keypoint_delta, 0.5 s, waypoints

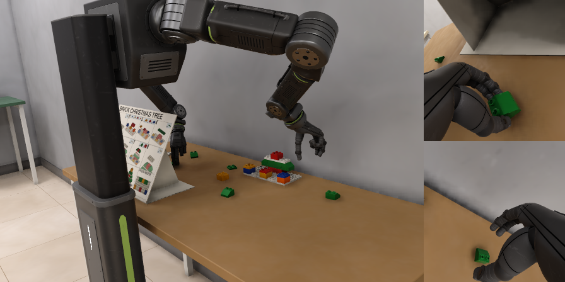R 265 370 1172, 0 100 0, 92 0 40, 56, tips 12 5 105, 20 74 105, 6 73 106, -8 33 55, -18 32 50. L -184 484 1581, 0 100 0, -6 0 100, 26, tips 13 -18 104, 21 -57 105, 6 -56 106, -8 -36 47, -18 -35 43. Base. Camera 506, -2 25 97, 100 8 0

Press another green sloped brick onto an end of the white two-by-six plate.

R500500500496500498504500501t500500500i500500500m500500500r500500499l500500500 L535371489492500482508500515t503474491i498512497m499514495r500501501l500500500 B500500500
